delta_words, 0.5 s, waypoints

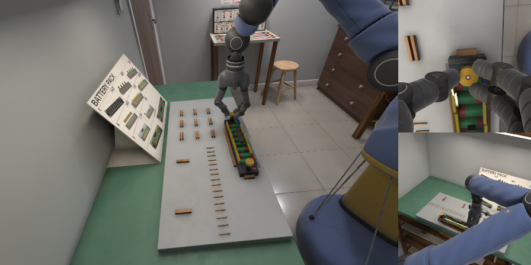R 107 422 626, -1 100 0, 100 1 -6, 12, tips 0 -17 176, 15 19 177, -15 17 178. Base. Camera 1332, -3 64 77, 100 5 0

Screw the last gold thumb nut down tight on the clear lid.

R right 1 away 4 cw 54 close 12t500509496i500494498m500493498 B500500500
